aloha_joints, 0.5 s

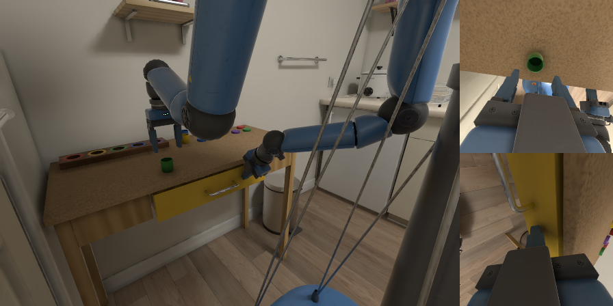R joints -33 -10 88 -28 -47 -45, 452 -68 696, 63 -1 -78, 78 1 63, 0. L joints -3 18 92 0 -110 2, 536 195 854, 0 0 -100, 0 -100 0, 69. Torso joints 672. Base. Camera -128 412 1078, 77 -54 -36, -58 -81 -2
[-0.045, 0.312, 1.610, 0.000, -1.925, 0.041, 0.73, -0.569, -0.178, 1.537, -0.487, -0.824, -0.778, 0.00, 0.672, 0.000, 0.000, 0.000]

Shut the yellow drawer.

[-0.045, 0.313, 1.608, 0.000, -1.924, 0.042, 0.73, -0.544, -0.147, 1.511, -0.488, -0.807, -0.792, 0.00, 0.672, 0.000, 0.000, 0.000]
